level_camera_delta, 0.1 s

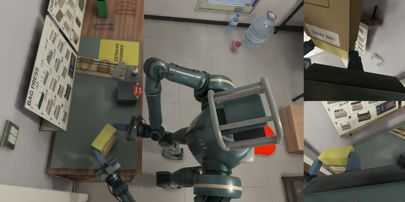R -49 1056 320, -93 29 21, 25 10 96, 0. L -128 1064 194, -56 -36 74, -76 -12 -64, 0. Base. Camera 1259, 11 91 40, 99 -12 0

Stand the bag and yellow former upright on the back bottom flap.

R500500499499498500500 L500502501499501500500 B500500500
